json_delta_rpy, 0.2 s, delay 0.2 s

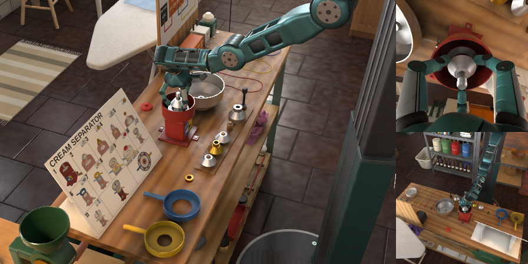R 524 -241 157, -1 0 -100, 48 88 -1, 55, tips 0 -35 152, 31 18 152, -31 18 153. Base. Camera 309 1237 1290, 7 -76 -65, -99 -11 1

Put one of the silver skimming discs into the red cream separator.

{"arm": {"thumb": {"thumb_x": 0.0, "thumb_y": -5.3, "thumb_z": 0.9}, "index": {"index_x": 4.7, "index_y": 2.0, "index_z": 1.0}, "middle": {"middle_x": -5.8, "middle_y": 2.6, "middle_z": 1.2}}}
